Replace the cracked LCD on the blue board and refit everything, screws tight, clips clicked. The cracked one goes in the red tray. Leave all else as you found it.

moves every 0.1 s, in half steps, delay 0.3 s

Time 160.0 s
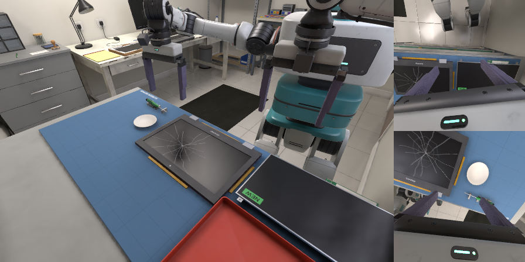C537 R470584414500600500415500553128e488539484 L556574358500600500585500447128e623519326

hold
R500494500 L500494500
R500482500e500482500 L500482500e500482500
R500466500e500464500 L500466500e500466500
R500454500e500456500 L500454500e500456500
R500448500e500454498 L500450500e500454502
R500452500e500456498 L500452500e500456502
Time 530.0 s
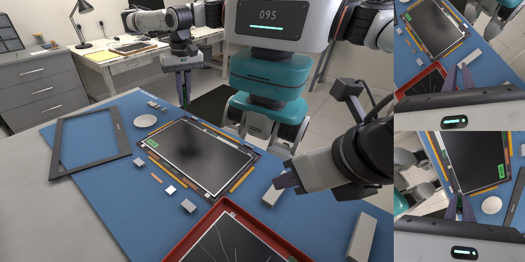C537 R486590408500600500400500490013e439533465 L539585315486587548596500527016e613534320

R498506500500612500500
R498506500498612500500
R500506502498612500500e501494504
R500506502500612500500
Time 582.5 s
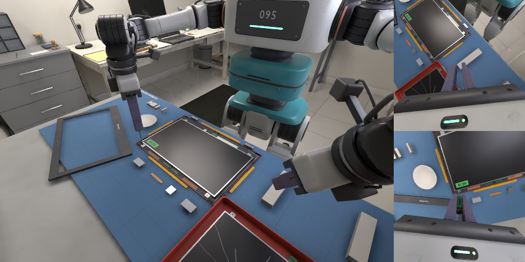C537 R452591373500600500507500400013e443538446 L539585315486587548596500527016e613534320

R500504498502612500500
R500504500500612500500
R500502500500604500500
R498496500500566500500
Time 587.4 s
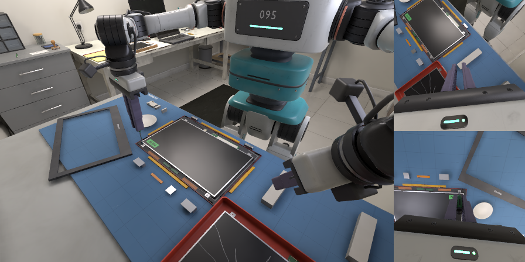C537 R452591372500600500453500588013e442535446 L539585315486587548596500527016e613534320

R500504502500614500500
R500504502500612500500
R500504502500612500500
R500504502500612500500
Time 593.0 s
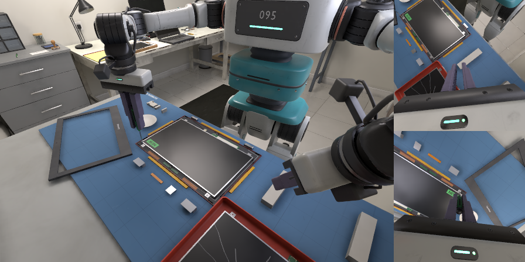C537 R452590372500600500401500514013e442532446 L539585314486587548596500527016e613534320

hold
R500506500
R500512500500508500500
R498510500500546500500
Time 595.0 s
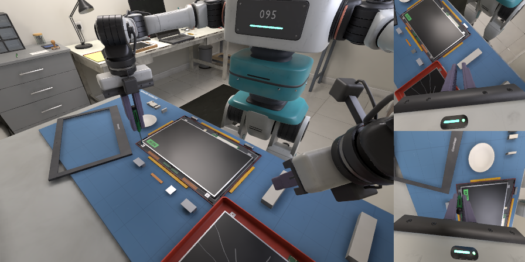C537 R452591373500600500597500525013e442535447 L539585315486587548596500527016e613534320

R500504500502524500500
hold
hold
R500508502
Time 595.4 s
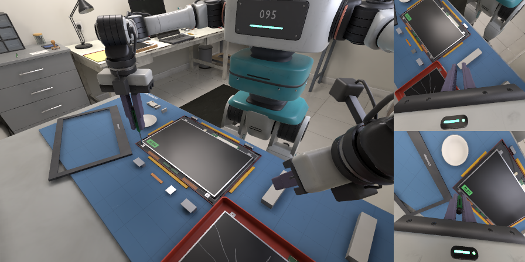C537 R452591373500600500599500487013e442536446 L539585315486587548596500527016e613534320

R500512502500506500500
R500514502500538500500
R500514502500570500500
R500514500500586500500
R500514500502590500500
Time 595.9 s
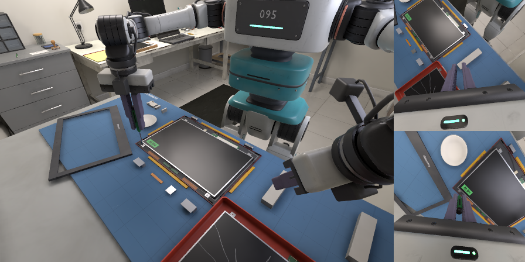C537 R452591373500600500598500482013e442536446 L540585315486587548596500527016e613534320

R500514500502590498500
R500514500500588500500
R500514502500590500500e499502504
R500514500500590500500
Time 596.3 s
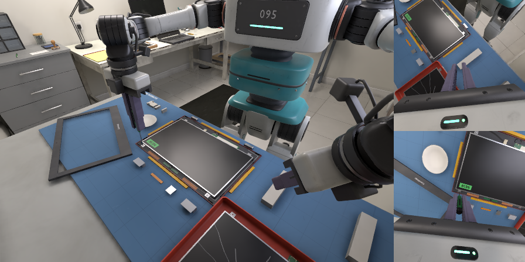C537 R452591373500600500569501428013e443537446 L540585315486587548596500527016e613534320

R500514500500590500500
R500514500500590500500
R500514500500590500500
R500514500500584498500
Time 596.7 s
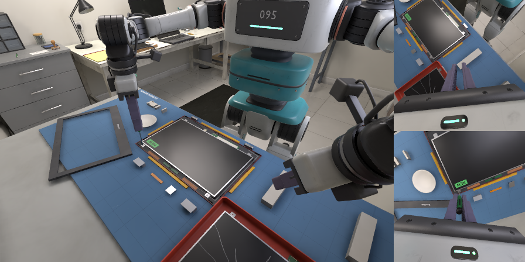C537 R452591373499600500511500401013e443537446 L540585315486587548596500527016e613534320

R500514500500554498500
hold
R500514500502506500500
hold
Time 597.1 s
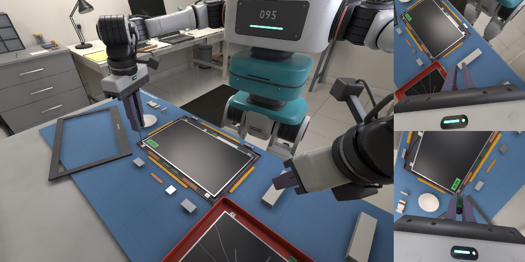C537 R452591373500600500452499412013e443538446 L539585315486587548596500527016e613534320

hold
R500514500500538500500
R500514500500574500500
R498514500500588498500
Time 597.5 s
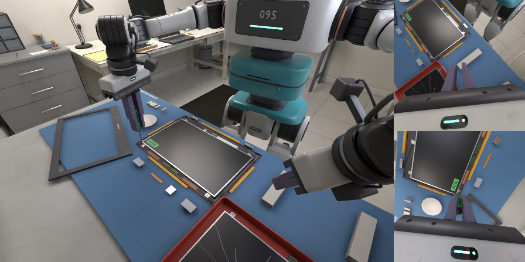C537 R452591372499600500449500414013e443538445 L540585315486587548596500527016e613534320

R498514500500584498500
R498514500500554500500
R500514500500522500500
hold
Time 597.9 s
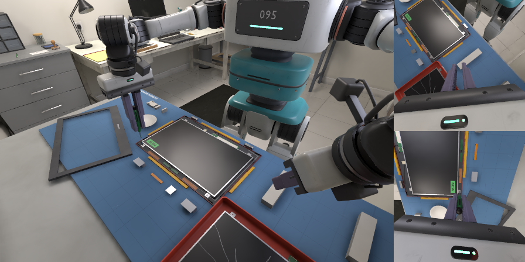C537 R452591372500600500414500449013e443539445 L540585315486587548596500527016e613534320

hold
R500502500
R500492500502496500500
R500490500500458500500
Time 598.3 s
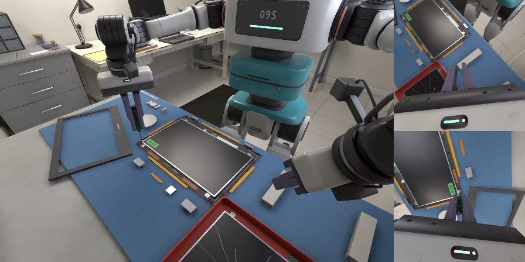C537 R452591372500600500407500463013e443540445 L540585315486587548596500527016e613534320

R502494500500418500500
R500500502500400500500
R500500500500396500500
R500498500500396500500
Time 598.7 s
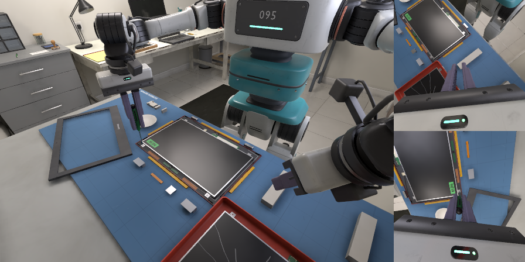C537 R452590373500600500423500437013e443538445 L539585315486587548596500527016e613534320

R500498500500396500500
R500500502500396500500
R500502502500398500500
R500500502500398500500
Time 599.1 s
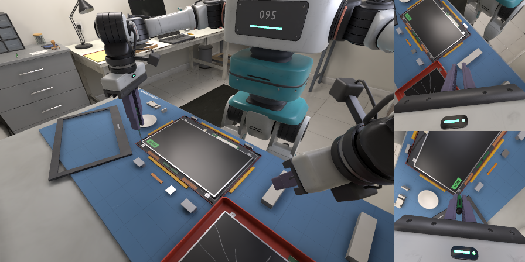C537 R452589373500600500490500400013e443537445 L539585315486587548596500527016e613534320

R500500500500396500500
R500500500500396500500
R498500500500396500500
R498500500500396500500
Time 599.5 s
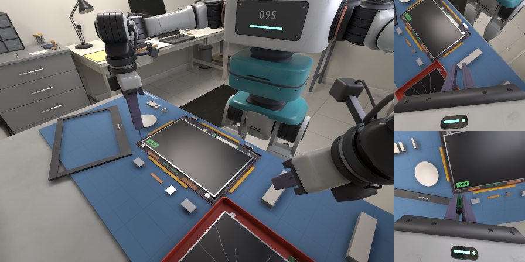C537 R452590373500600500563500422013e443536446 L539585315486587548596500527016e613534320

R498500500500396500500
R498500500500396500500
R500500500500396500500
R500500500502396500500
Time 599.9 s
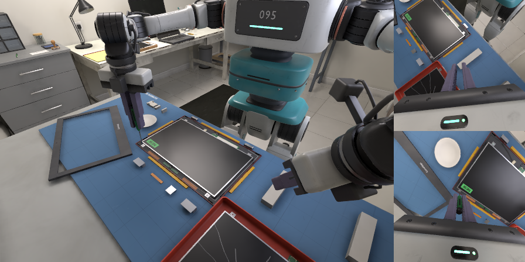C537 R452590373499600500599501489013e442535446 L539585315486587548596500527016e613534320

R500500500502396500500
R500500500500396498500
R498500498500396498500
R498500498500396500500
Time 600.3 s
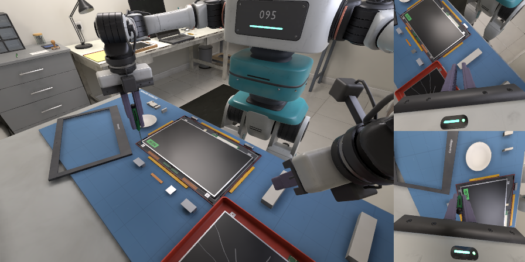C537 R451590373500600501578500563013e442534446 L539585315486587548596500527016e613534320

R500500498500396500500
R500500500500398500500
R500500500500398500500
R502500500500396500500
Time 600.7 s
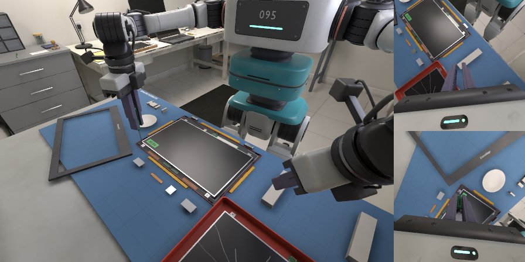C537 R451590373500600500511500599013e442533446 L539585315486587548596500527016e613534320

R502500498500396500500
R500500498500396500500
R500500500500396500500
R502500500500396500500
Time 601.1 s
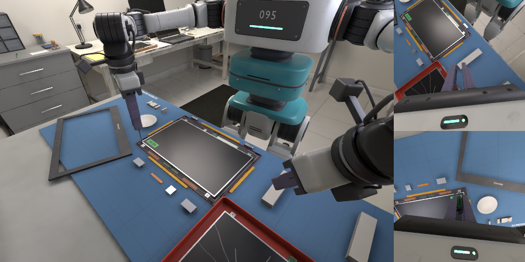C537 R451590372500600500438500578013e442533446 L539585315486587548596500527016e613534320

R502500500500404502500
R500500500500440502500
R500500500500478500500
hold
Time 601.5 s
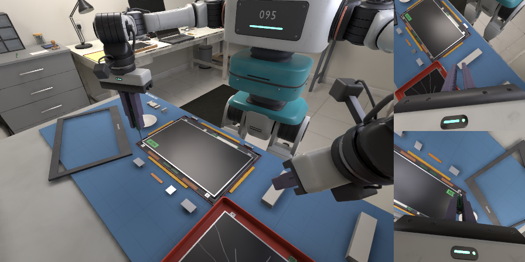C537 R452590372500600500401500514013e442532446 L539585315486587548596500527016e613534320

hold
R500506500
R500512500500508500500
R498508500500544500500
R498504500500584500500
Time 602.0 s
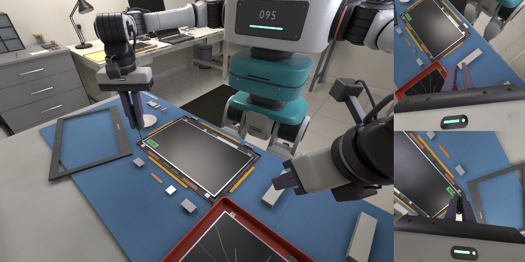C537 R452590372500600500400500504013e442532446 L539585315486587548596500527016e613534320

R498504500500604500500
R500504502500608500500
R500504502500608500500e499498504
R498504502500608500500
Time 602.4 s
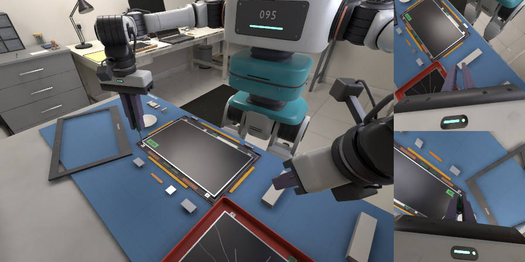C537 R451591372500600500416500554013e442533446 L539585315486587548596500527016e613534320

R498504502500608500500
R500504502500608500500
R500504502500608500500
R500504502500608500500
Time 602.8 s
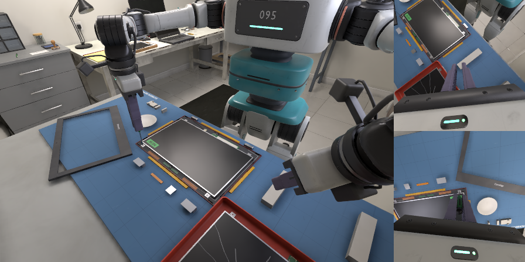C537 R451591373500600500470500596013e442533447 L539585315486587548596500527016e613534320

R500504502500608500500
R500504502500608500500
R500504500500610500500
R500504500500610500500
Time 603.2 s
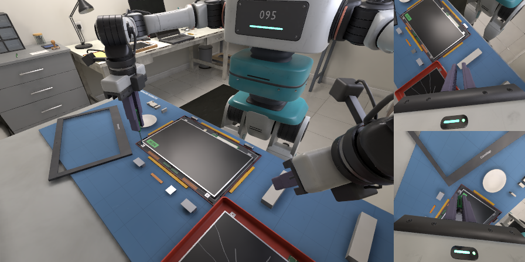C537 R451591373500600500549500587013e442534447 L539585315486587548596500527016e613534320

R500504502500608500500
R502504502500600500500
R500504500500564500500
R500504500
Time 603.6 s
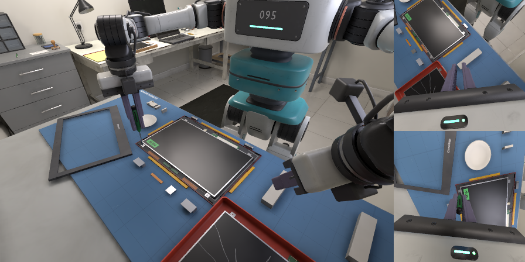C537 R452591373500600500597500525013e442536447 L539585315486587548596500527016e613534320

hold
hold
R500508502
R500512502500506500500
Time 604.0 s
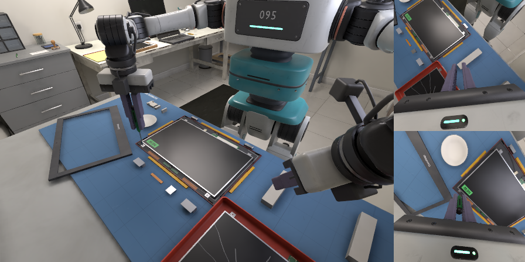C537 R452591373500600500599500487013e442536447 L539585315486587548596500527016e613534320

R500512500502536500500
R500512500502570500500
R500512500502586500500
R500512502500588500500
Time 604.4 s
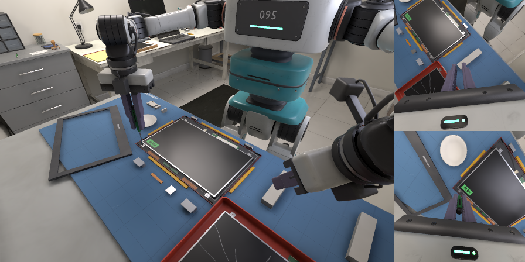C537 R452591373500600500597500476013e442536447 L540585315486587548596500527016e613534320

R500512502500590500500
R500512502500590500500
R500512500502590500500
R500512500502590500500
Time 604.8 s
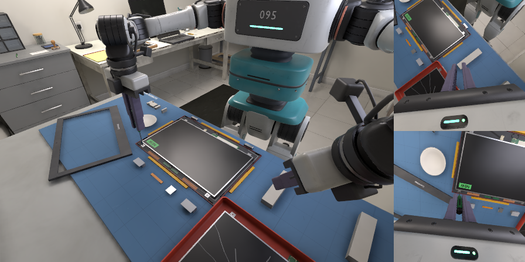C537 R452591373500600500563500423013e443537446 L539585315486587548596500527016e613534320

R500512500500590500500
R500512500500588500500
R500512500500588500500
R500512500500584500500
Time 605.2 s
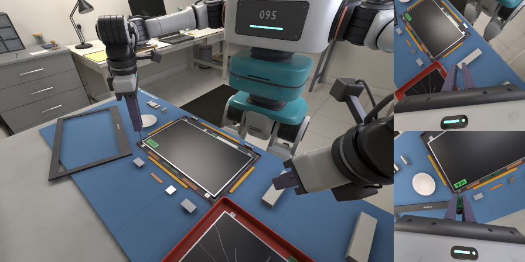C537 R452591373499600500502500400013e443539446 L540585315486587548596500527016e613534320

R500512500500554500500
hold
R500512500502504498500
hold
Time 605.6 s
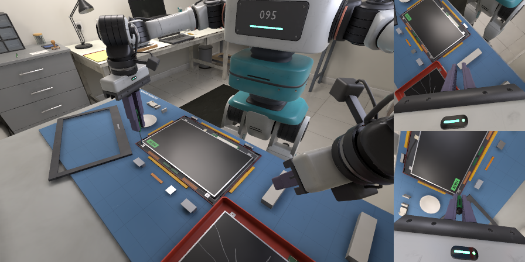C537 R452591373499600500450499413013e443540445 L540585315486587548596500527016e613534320

hold
R500512502500538500500e499500504
R500512500500574500500
R498512500500588500500
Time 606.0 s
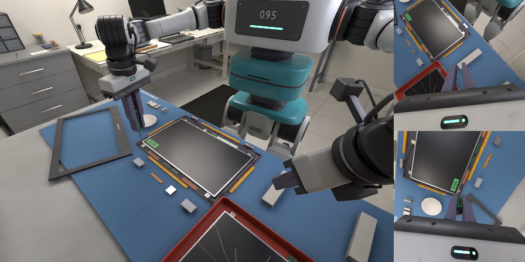C537 R452591372500600500449500414013e443540445 L539585315486587548596500527016e613534320

R498512500500584500500
R500512500500554500500
hold
hold
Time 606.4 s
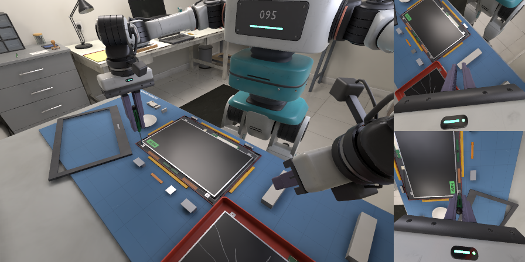C537 R452591372499600500410499456013e443540445 L540585315486587548596500527016e613534320

hold
R500502500
R500492500
R500480500
R500472500500492500500
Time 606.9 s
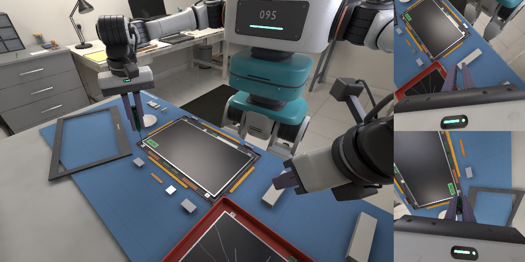C537 R452591372499600500407499463013e443540445 L539585315486587548596500527016e613534320

R500482500502454500500
R500494500502412500500e497482505
R500500500500394500500e495472505
R500500500500392498500
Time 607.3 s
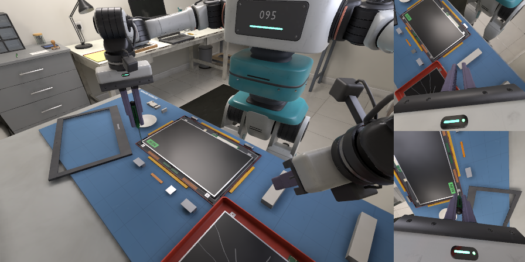C537 R452587372500600500413500450013e443538444 L539585315486587548596500527016e613534320

R502500502500390498500
R500500502500390500500
R500500502498390500500
R500500500500390500500
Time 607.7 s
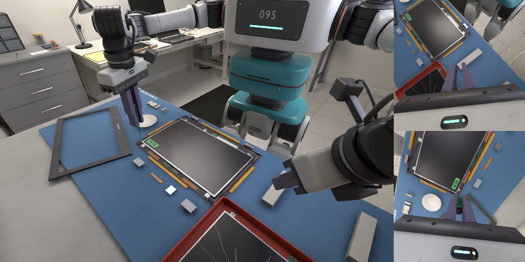C537 R452587373500600501476501403013e443534445 L539585315486587548596500527016e613534320

R500500500500388500500
R498500500500388500500
R498500502500390500500
R498500502500390500500
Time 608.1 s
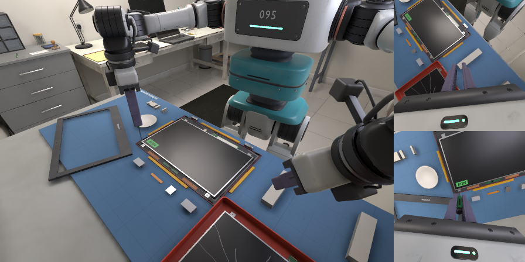C537 R452587373500600500556500417013e442533446 L539585315486587548596500527016e613534320

R500500500500390500500
R500500500500390500500
R500500500500390500500
R498500500500390500500
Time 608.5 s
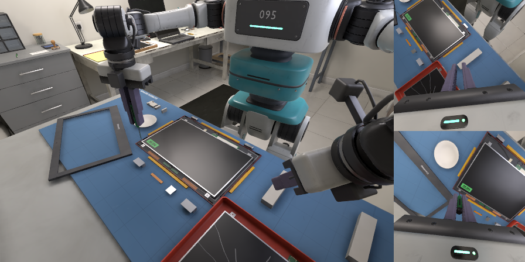C537 R452587373500600500599500486013e442533446 L539585315486587548596500527016e613534320

R498500498500390500500
R500500498502390500500
R500500498502388500500
R500498500500394500500 L498500502502500502504
